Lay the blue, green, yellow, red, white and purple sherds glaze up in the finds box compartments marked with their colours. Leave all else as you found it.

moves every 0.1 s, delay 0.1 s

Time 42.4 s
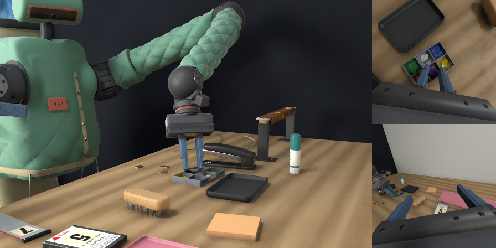C508 R437514394600509499500482402110e321607443 L506559473508591460402500481024e538456605

hold
hold
hold
hold
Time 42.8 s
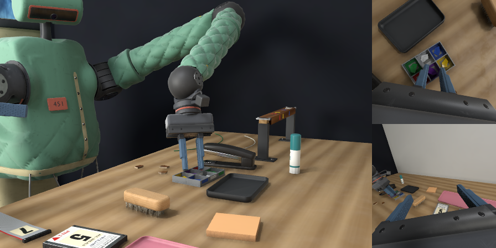C508 R437514394600509499500482402110e321607443 L506559473508591460402500481027e538456605

hold
L499493501
L499486502e498497500
L499476503e497492504
L499467505500500500528e497490508
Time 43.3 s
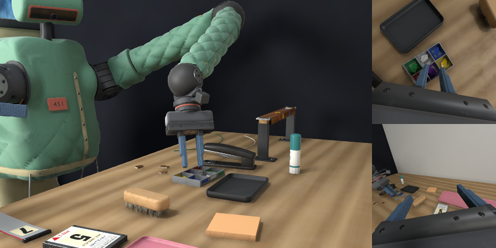C508 R437514394600509499500483402110e321607443 L506557473508591460402500481027e537454606

L499461508e497488512
L498460512499500500540e497487516
L497465516500500500540e497489517
L497472517500500500540e498492516
